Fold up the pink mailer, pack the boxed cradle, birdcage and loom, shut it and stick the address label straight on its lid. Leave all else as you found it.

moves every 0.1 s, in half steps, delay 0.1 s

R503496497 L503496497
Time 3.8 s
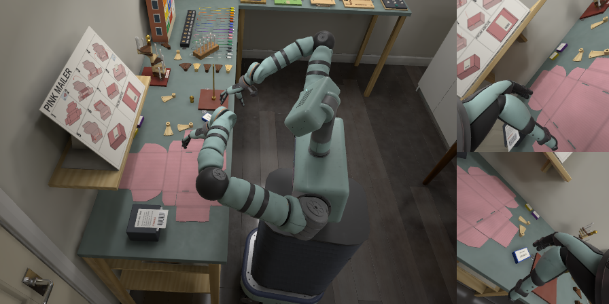C551 R512756533500600500401500517080t513490603i518589604m503590605e601681542 L478739453500600500599500483081t513510603i518411604m503410605e494684374

R503490497e497490500 L503490497e506486503
R503474497e496470496 L503474497e517458502
R504456498501500501500e497454494 L506456497501500501500e524438504
R506448497e497450497 L506448497e526434502
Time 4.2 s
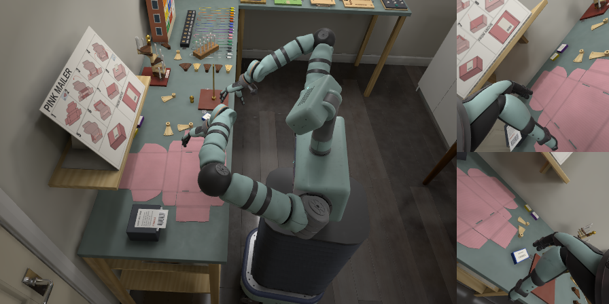C551 R512752533500600500401500517080t513490603i518589604m503590605e601678541 L478735453500600500599500483081t513510603i518411604m503410605e496680374

R503450497e497456503 L503450497e523440505
R501458499e494464506 L500460497e517450505
R499474499e492474511 L497474497e513460507
Re490488510 L497492497e506478506
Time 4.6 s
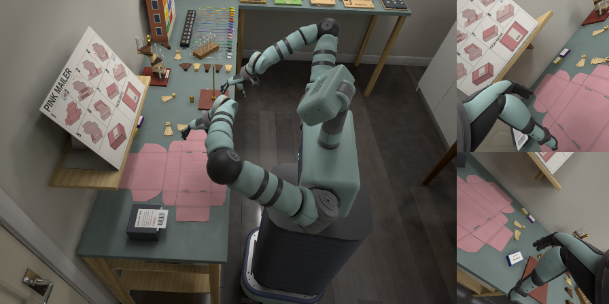C551 R512742533500600500401500517080t513490603i518589604m503590605e601666541 L478724452499600500599501483081t513510603i518411604m503410605e502663375

R499498499
hold
R501494499500500500500 L501494499500500500500
R503494497 L503494497
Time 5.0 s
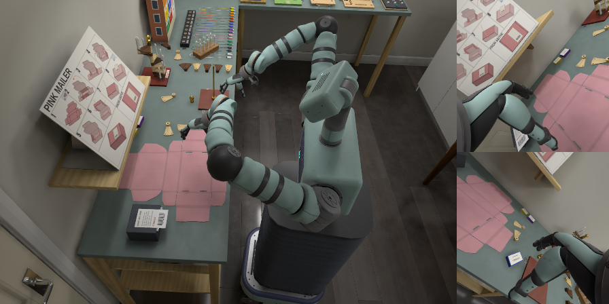C551 R512742533500600500401500517080t513490603i518589604m503590605e600665542 L477725453500600500599500483081t513510603i518411604m503410605e502663375

B500499501
B499491504
B497478509
B496464515
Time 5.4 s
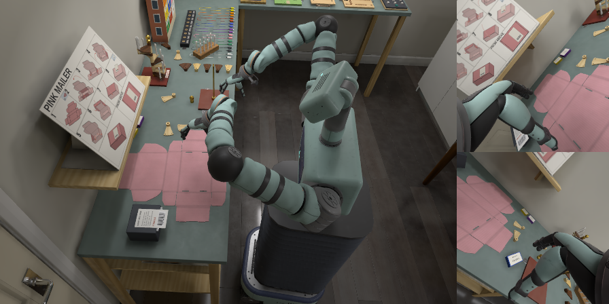C551 R511741534500600501401500515080t513490603i518589604m503590605e600665546 L478725453500600501599500485081t513510603i518411604m503410605e504663379

B495453520
B494447522
B494445523
B495448522
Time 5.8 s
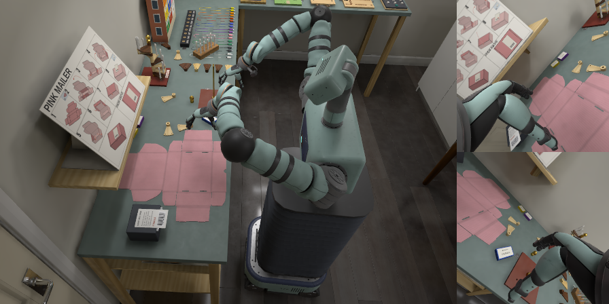C551 R510742551500600500400500510080t513490603i518589604m503590605e598665562 L482725469500600500600500490081t513510603i518411604m503410605e511663391

B495455519
B496465515
B498479509
hold
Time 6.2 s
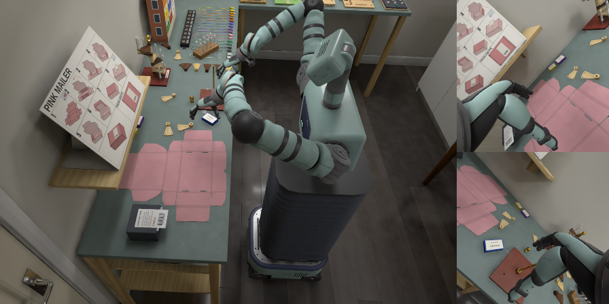C551 R508742565500600500400500504080t513490603i518589604m503590605e595665582 L484725481500600500600500496081t513510603i518411604m503410605e518663404

hold
B500500500
Lt508496501i500497499m500499500
Lt533475500i501490495m500490498
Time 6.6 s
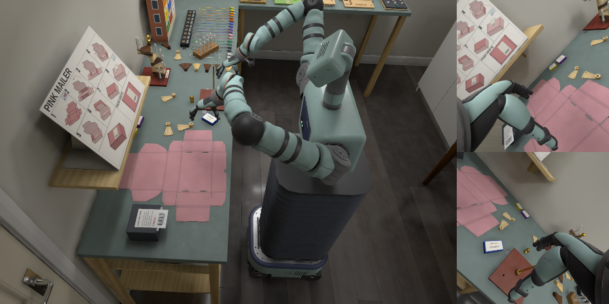C551 R508741563500600500400500504080t513490603i518589604m503590605e594665584 L484725479500600501600500496081t513510603i518411604m503410605e518663406

Lt549449488i503477486m500482496
Lt541429471i504473480m500467485
Lt507425460
Lt486446468i502489490m500481486
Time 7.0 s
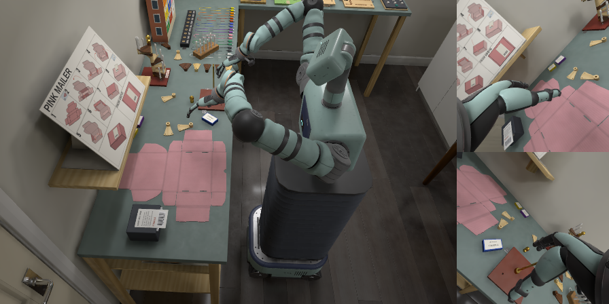C551 R508742565500600500400500504080t513490603i518589604m503590605e594665584 L484725481500600500600500496056t566455588i521389591m503384597e518663407

Li501495494m500492492
Lt490490493m500495495
Lt494496498i500499498
Rt508504501i500503499m500501500 Li501497497
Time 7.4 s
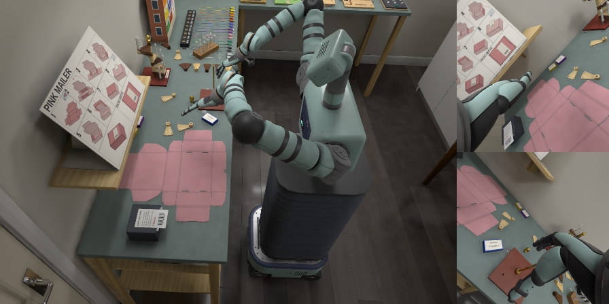C551 R508742564500600500400500504080t513490603i518589604m503590605e594665584 L484725480500600500600500496025t549414563i522384586m503371585e518663407

Rt534525500i501510495m500509498 Lm500500499
Rt549551488i503523486m500518496 Lt499500501m500501500
Rt541571470i504527480m500533485 Lt500499500i500498497
Rt506576460 Li500498497
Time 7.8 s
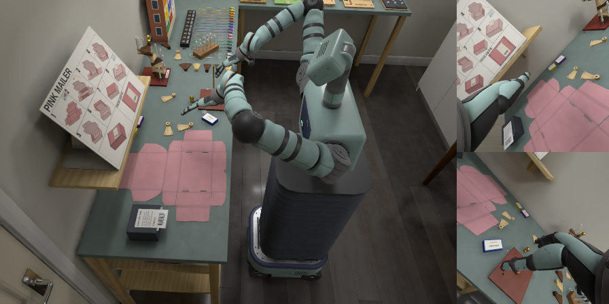C551 R508742564500600500400500504070t554520600i519602598m503603603e594665584 L484725480500600500600500496025t547413563i523381583m503372586e518663407

Ri502511490m500519486
Ri501505494m500508492 Lt501500500i500497496
Rt488509496m500505495 Lt499500500
Rt492504499i500501498
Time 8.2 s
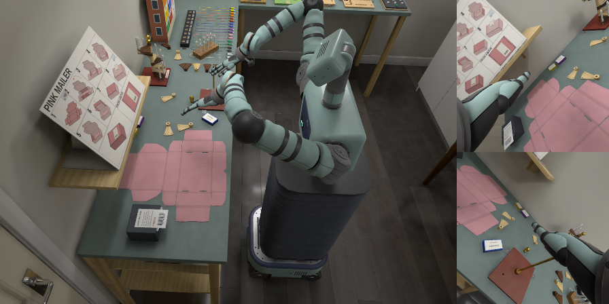C551 R508742564500600500400500504025t552584564i522617586m503627587e594665584 L484725480500600500600500496024t548413563i522381583m503372585e518663407

R498500493501500499500i501503496 L501506484500500497500
R494506486500498497500t498501500 L498520468500502494500t499500500
R485514475500496494500t500501499 L492536448498504490500i500498498
R475522462503496489500 L489548431498504484500
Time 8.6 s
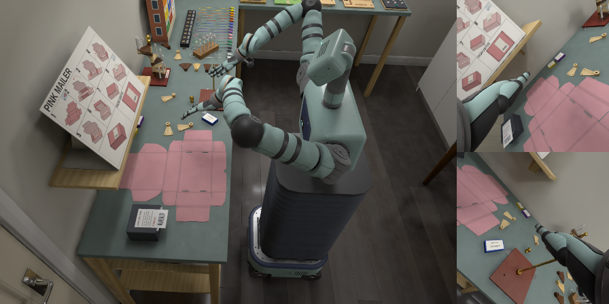C551 R507743563502600500400502503024t547587563i522617586m503629586e593668586 L484728476503600500600497495025t546413563i522380583m503372585e517664404

R465532453501496484500i500503496 L487554424500504483500t501500500
R458538446500494483500e413670530 L486554422498504484500t502500500i500498497
R453542439501492482500i500503496 L486554422497504483500t501500500
R453542433504490482500 L487554421498504482500
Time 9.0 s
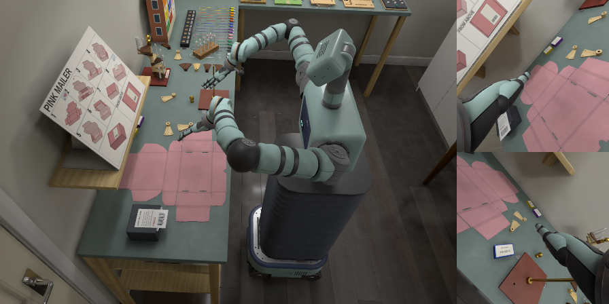C551 R498752552514599500401514499023t547587563i522618585m503629586e579698595 L480741459515599498598485492026t548413563i522379581m503372585e515672389

R453542430504490482500 L488556420500504483500
R453542433504492482500 L487556421498504484500i501499498
R453544436502492480500 L486554422497504483500
R452544437501492482500 L484554424497504483500
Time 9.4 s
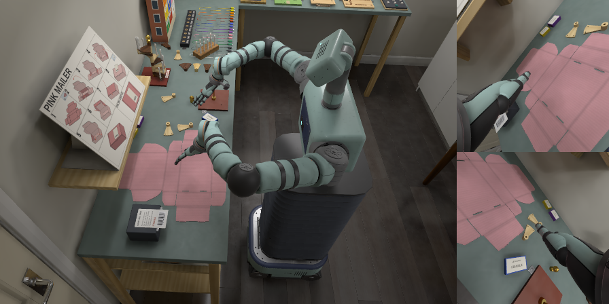C551 R487762538530595504405530493024t547587563i522618585m503629586e556716588 L477754442528596496595471489025t547413563i522380582m503372585e516682376

R451544439502492483500 L484556424498502484500i500499498
R451544439502492483500 L484556424498504484500i500498497
R455538443501492484500 L484556424498504484500i500498498
R461532451501494487500 L484556424498504484500i500497497
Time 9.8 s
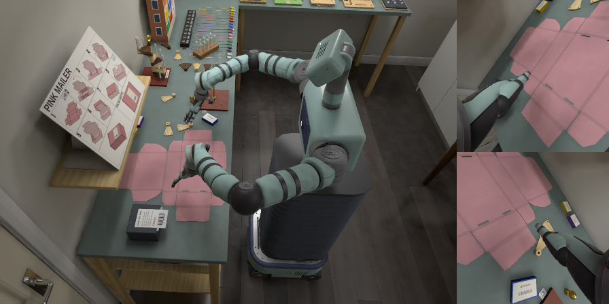C551 R476772524543590507411544487024t547587563i522618585m503629586e538724573 L474767425540591494590459486024t547413563i522381583m503372585e518691367

R472524465500496492500 L487546435498504487500i500498498
R484514479498498496500 L491534452498502490500i500498497
R496506493 L497518475
R500500500500500500500 L501504493499500499500i500500499
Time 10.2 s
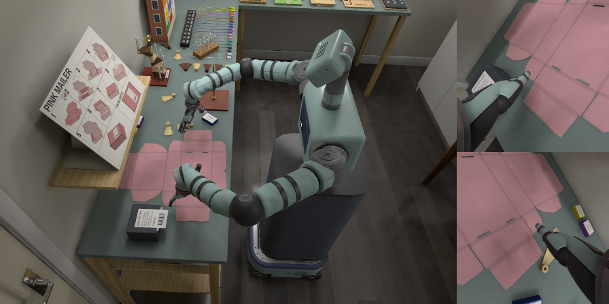C551 R471777517549587509415550485024t547587563i522618585m503629586e529727561 L471777412549587492585450485026t547413563i523378580m503372585e519700363

Li500501501
hold
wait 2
R503496500 L503496500
R504494501 L503494500
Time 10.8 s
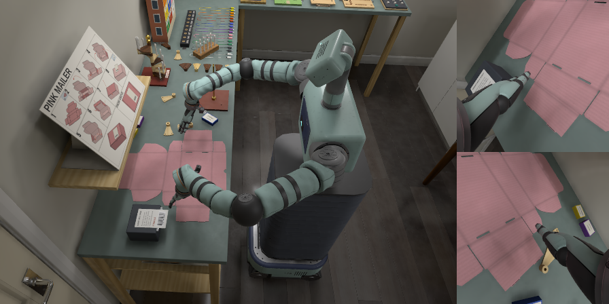C551 R470777517549586509415550485024t547587563i522618585m503629586e529727561 L471777412549587492585450485025t547413563i522379581m503372585e519700363

L503494500
hold
L503496500
hold
R503500500 L503500500
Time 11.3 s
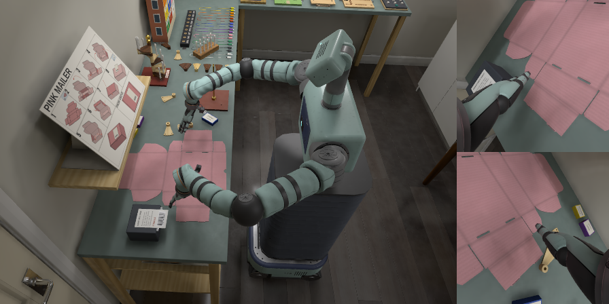C551 R471777517549586509415550485024t547587563i522618585m503629586e529727561 L471777412549587492585450485025t547413563i522379581m503372585e519699363

R504512501 L506512500
R507524501 L507526501
R510538501 L509538503
R510544501 L511544503
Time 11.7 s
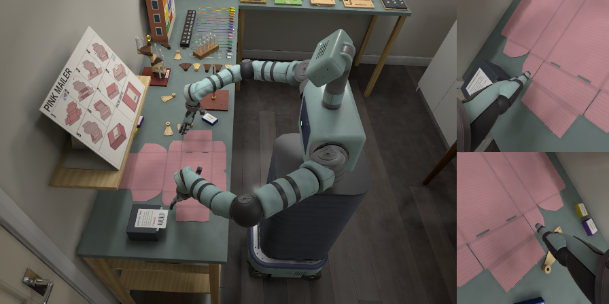C551 R472783518550586509415550485024t547587563i522618585m503629586e530730561 L472783412549587491585450485025t547413563i522379581m503372585e519703364

R507534501 L509534503
R504522501 L506522500
R503512500 L503512500
R503508500 L503508500m500499500
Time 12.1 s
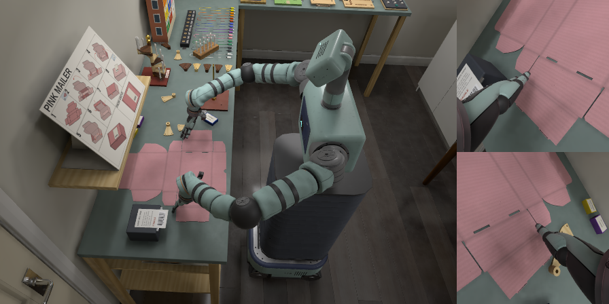C551 R472788518549587509415550485024t547587563i522618585m503630585e531733560 L472788412549587492586451485025t547413563i522379581m503371585e518706364

Rm501499501
Lm501501501
Lm501502502
Rm501499501
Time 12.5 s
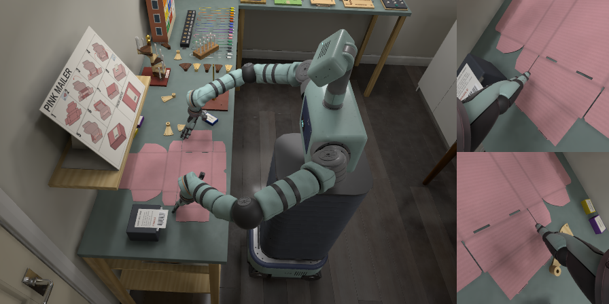C551 R472789518548588509414548485024t547587563i522618585m503630585e532734560 L473789412547588492586452485026t547413563i522379581m503370585e518706364

R503504500m501498501 L501504499
R508502500 L504504498
R517500500m501498502 L510502498
R528498499m501497504 L520500500
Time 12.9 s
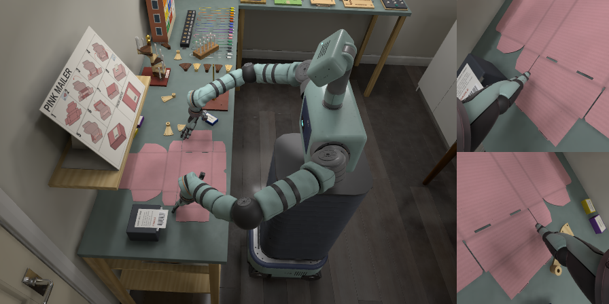C551 R474789518548587509414549485025t547587563i522618584m503631582e532734561 L473789412547588492587452485026t547413563i522379581m503370584e519706364

R541498498i500502497 L532498498500502494500m501502503
R552498498500502497500i501503496m501495506 L548498496m501504505
R559498496e525508524 L556498496
R561498497m501495506 L559498496500502497500m501504505
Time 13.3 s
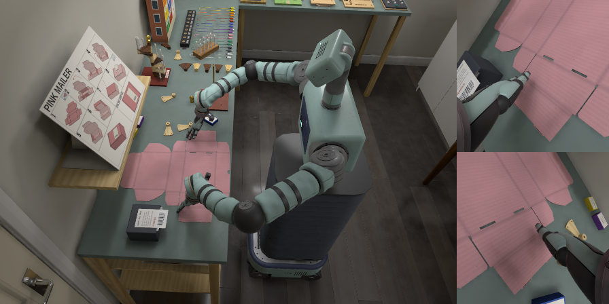C551 R482789517548588508414548486025t547587563i522618584m504631583e536734566 L480789412548587491586452484027t547413563i522379581m504368582e521705361

R559498496500502494500i500500499m501496505 L559500493500504497500m501504505
R556500496m501496505 L558500495500504494500m501504505
R556500496500502497500 L558500495m500506506e512488484
R558500495500502497500i500503496 L555500495500502497500
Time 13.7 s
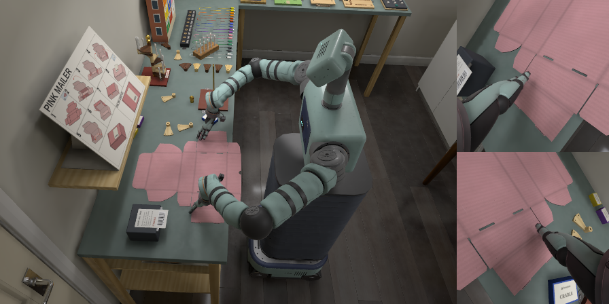C551 R496789516548588508413548487023t547587562i522617586m504630584e543734573 L493789410548587490586451482026t547413563i522379581m504369583e525702354

R556500496m500495506 L551500496
R547500498500502494500 L538500495498502496500m500505505
R535500498 L525500497m500505505
R521500498500502497500m500496505 Lm500505505
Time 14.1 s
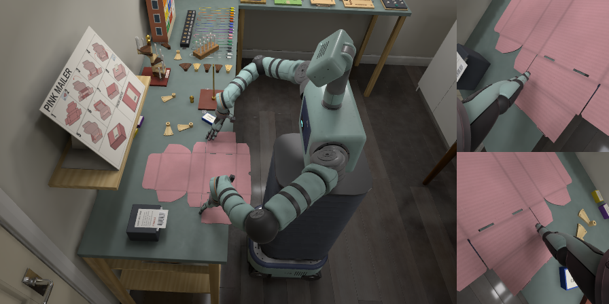C551 R505788515548587507413549488024t547587562i522618585m504630585e547733576 L501788410547588490586452481025t547413563i522379581m504371586e528701351

Lm500505506
Rm500496504
R503500500m500495505
R504494498 L506496497501502499500m500504505
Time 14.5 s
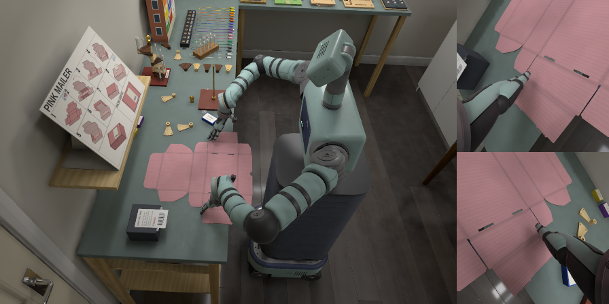C551 R506788515548588507413548488024t547587562i522618585m504629586e547733577 L501788410547588489586452481025t547413563i522379581m504372586e528701351

R510474498501496496500m500495505 L506482494503506506500
R521460492500490497500m500498502 L501472490505510513500m500504504
R541470481497478500500m500502497 L488480486509518517500m500499499
R557486469499468501500m500505495 L477494481513524518500
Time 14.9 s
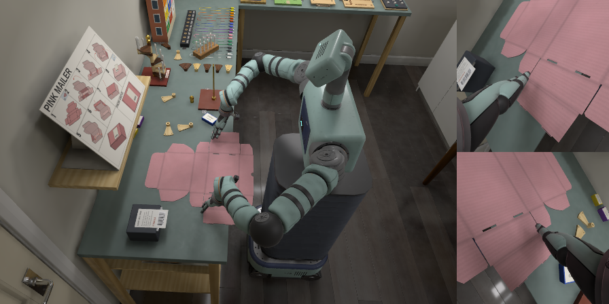C551 R509783514548587509414549483020t547587562i522618584m504622593e546730577 L500785408540591490587459474023t547413563i522379581m504376591e531699348

R560496463499464501500m500505494e503518494 L470504479515528520500m500497496
R559498462497462503500e503522491 L466508478515528520500m500497497
R557498463497464503500m500503496e500520489 L464510480515526520500
R556498465499464501500 L463510481515526520500
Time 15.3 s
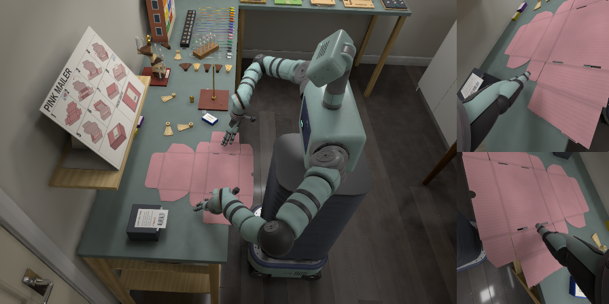C551 R521783506541589521421546459022t547587562i522618584m504625590e547733577 L493787404525597493584475452024t547413563i523379581m504373589e537701343

R554496464497464503500 L461510482515528520500m500497497
R553496462497464503500 L460510484515528520500
R552498461497464503500 L459510485515528520500m500498497
R547502459499466501500 L456510485515528520500m500499499
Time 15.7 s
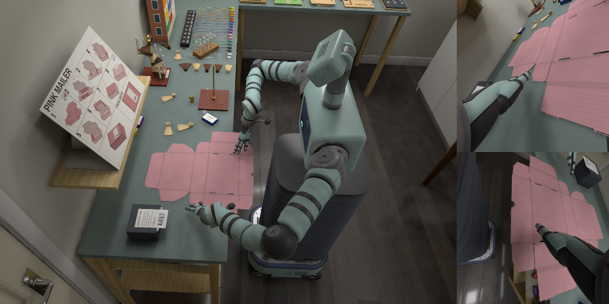C551 R534783497530590531437543436022t547587562i522618584m504625590e545738572 L482790400508600502573496432026t547413563i523379581m504370585e539704341

R539508454499470501500 L452512487513528521500m500501501
R532514450499476501500 L450512488515528522500m500501501
R524520451500482500500e489540454 L450516494516528521500
R516524463500488500500e498536462 L452522501519526521500
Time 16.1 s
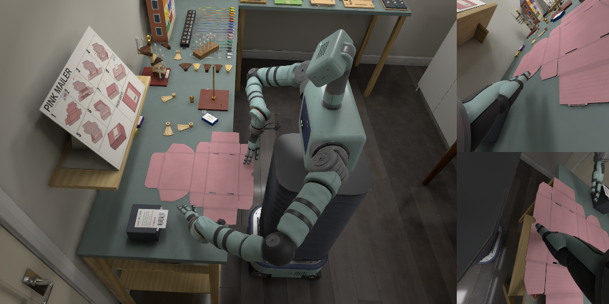C551 R541786486523590536450543425022t547587562i522618584m504625590e541746562 L469793398495599514556514418025t547413563i523379581m504371586e540720342

R510524481e508526483 L452536512520524519500
R504524496 L454546522522520518500
R500518503 L464544526519514515500e483594572
R502514504m501503496 L475536523514510511500e487574568
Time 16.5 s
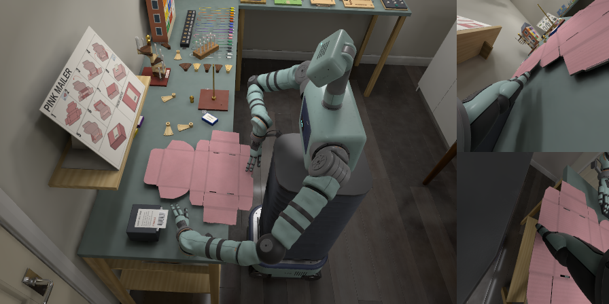C551 R541791483522591536452542423022t547587562i522618584m503626590e542749559 L460802401487595529542532415025t547413563i523379581m504371585e538736351

Rm500504495 L490520513
R503500500
Rm500504495 L501496501499500501500
Rm500504494
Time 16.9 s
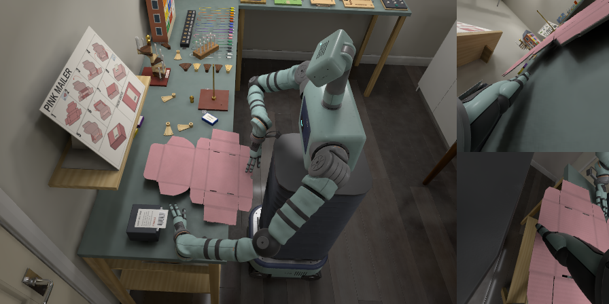C551 R542793484522591536451542423022t547587562i522618584m503627589e543751560 L458806403485593534538537415025t547413563i523379581m504371585e537746359

R501498501
Rm500503494
Rm500503494
Rm500503494 L503496511
Rm500503494 L505496524e502512510
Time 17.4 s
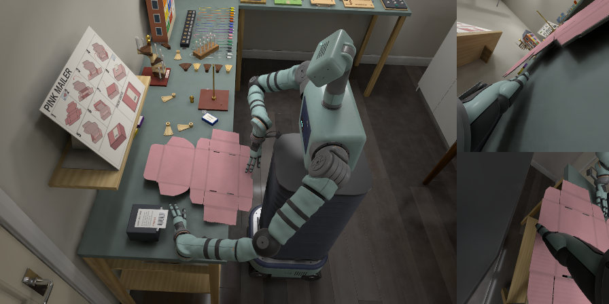C551 R542793484522591536452542423023t547587562i522618584m504628586e543751560 L457806404485593534538537415025t547413563i523379581m504371585e537746360

Rm500503493 L504498540e500516514
L504498551
Rm500503493 L502496549
Rm500499497 L502496541
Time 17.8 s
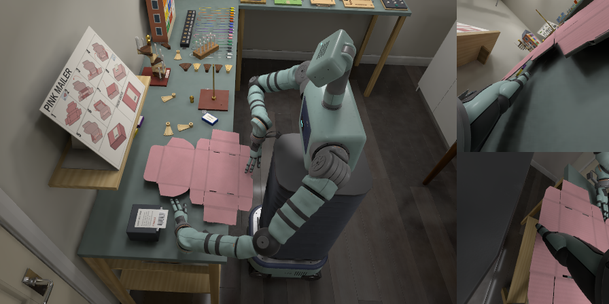C551 R542793484522591536452542423025t547587562i522619584m504631582e543751560 L458806411485593534538537415025t547413563i523379581m504371585e537748361

R501488501i500500499m499501498 L503498525
R501474499496502502500m499500501
R496466496493510504500m500499505
R489468495493518507500i500503496m500497507
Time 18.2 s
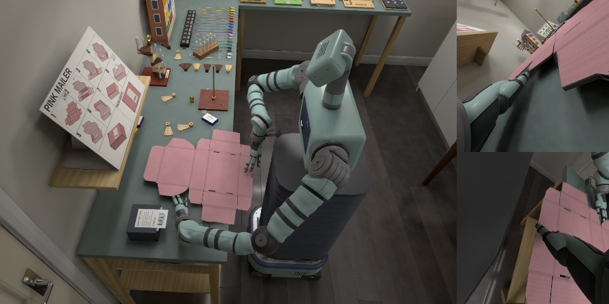C551 R541789483522592534450540423025t547587562i522617586m503632579e542749560 L458806417485593534538537415025t547413563i523379581m504371586e536749363

R481480490493526510500
R477494486492530511500
R471502484492532511500
R469504484492534511500e511524486
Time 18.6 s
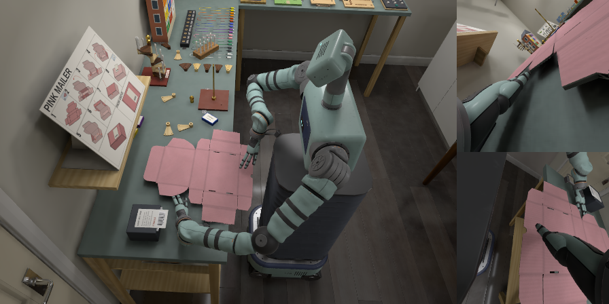C551 R537786481521594525435533432024t547587562i522618585m504629585e541749559 L458806417485593534538537415025t547413563i523379581m504371586e536749363

R468504481490534513500
R467504479492532514500
R464504480492532514500
R463504478490534513500
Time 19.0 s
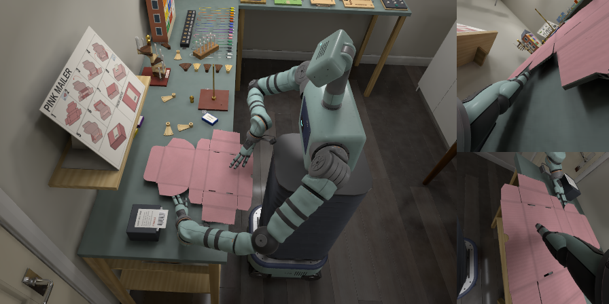C551 R528788476517598513415521452023t547587562i522618585m504629585e543755554 L458806417485593534538537415025t547413563i523379581m504371586e536749363

R461506477490534513500 Lm500501500
R463508475492532514500
R470522479495528514500
R478538485495524514500
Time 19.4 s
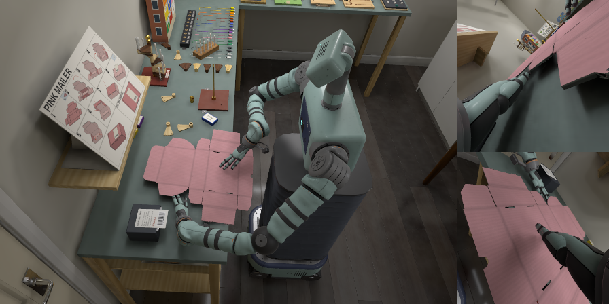C551 R519790470509600503404510474023t547587562i522618585m504629585e545760547 L458806417485593534538537415025t547413563i523379581m504372586e536749363

R490540490496514510500 Lm500499499
R500534497 Lm500498499
R501528501500500503500
R501524501m501498502 Lm500499500
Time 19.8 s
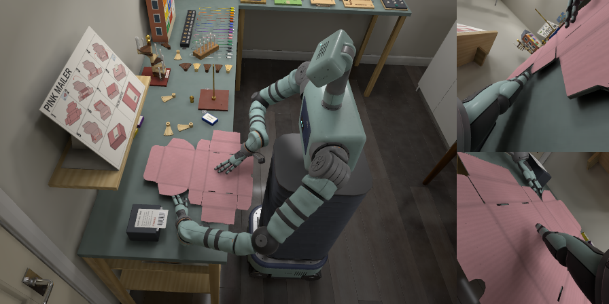C551 R516798468504600501402504483024t547587562i522618584m503630584e547763546 L458806417485593534538537415025t547413563i522379581m504372586e536749363

R501520501i501502497 L504488507500502500500m500501501
L509476514499504499500
Ri501497502m501495507 L514452517494512497500
Ri502499500m502494508 L526424516491522497500
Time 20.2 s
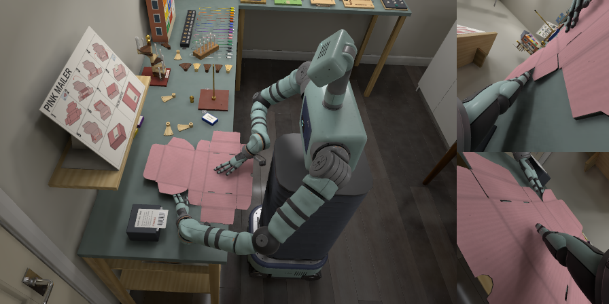C551 R516800468499600500401499483027t547587562i522621580m503633580e548763546 L459804418486593533537536414024t547413563i521381583m504371586e536747362

R503508503i502497502m502493509 L536408512491528497500i503497497
Ri502499499m502492509e492492500 L544406509490530496500e491434463
Ri502497502 L553416509491528497500i505496496e496438466
Ri503499499m503491510 L564430509496528499500i505493492
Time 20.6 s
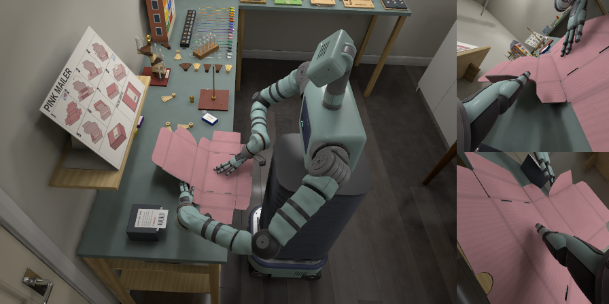C551 R516800468499600500401499484027t547587562i521621581m502632581e547763547 L468784420494596527519528406023t547413563i519384587m504371586e535732352

Ri503496502m504492509 L574448507499530499500i506491489
Ri504499499m505492510 L581466503500532500500i507491489
Ri504498499m505491510 L589488502501524499500i507491488
Ri503500497m505490511 L596508501i506499497
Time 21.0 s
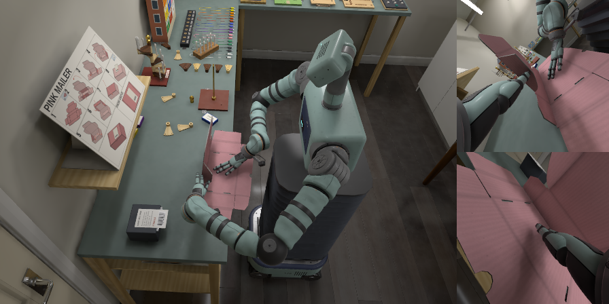C551 R516801468499600500401499484027t547587562i523621579m502633581e548763546 L484775420500597526499526403025t547413563i522379582m504371586e541727344

Ri502499500 L593524501i505496493
Ri500500501m506489512 L585538501500502500500e546504472
Ri498500503m506487513 L565540501i503496493e534506482
Rm506487514 L541532501i503498495e522508491
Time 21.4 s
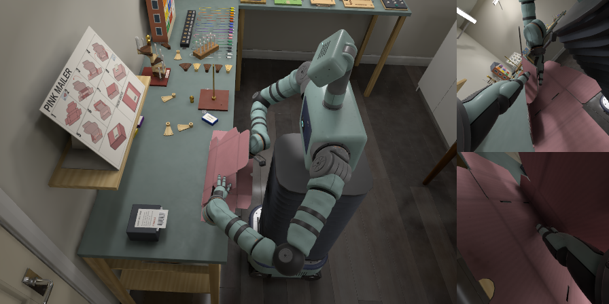C551 R516801468499600500401499484027t547587562i525621579m503632581e547763546 L503782420500597526497526403026t547413563i523377579m504371586e551728338

Ri498499503m504486515 L513510498i505500498
Ri498500501m503486515 L483484495497500500500i506502500
Ri498499502m503486514 L456468483497494500500i507503501
Rm503485515 L434458470496490502500i504503501
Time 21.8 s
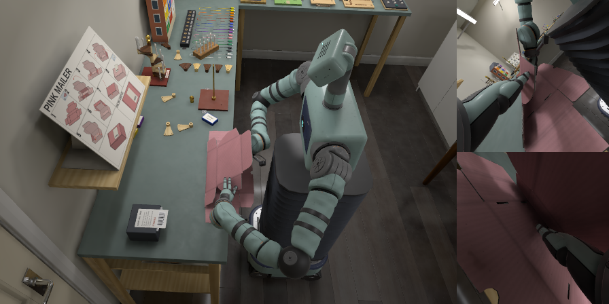C551 R516800468499600500401499484027t547587562i523622580m505632582e547762546 L503782418501596526499526404027t547413563i525376576m504371586e551726337

Ri499498502m502484516 L428460459496486502500i502501499
Ri499497504 L434472448494484500500i501501501
Ri499497503m502484516 L442482436494482500500i501501501
Ri499498502 L455488429492478500500i500501502
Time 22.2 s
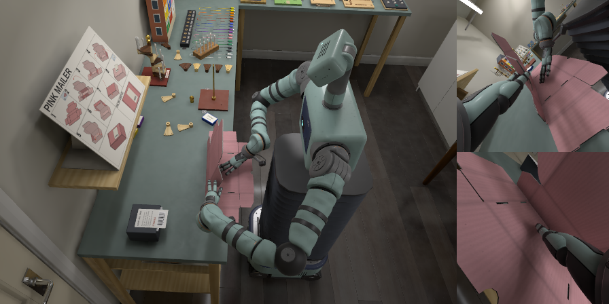C551 R516800468498600500401498483026t547587562i522621581m505631583e547762546 L488775408499597523510523403026t547413563i527378576m504371586e549722338

R504504504504496482500i499497502m501483516 L497490428490474499500i500501502
R503498508505490472500i500499501m501482516 L545488433490470499500i496501504
R502490513508486463500 L580496455490472499500i495501503e577428460
R500486517510484457500i500499501m501482516 L597508480493480499500i496502503
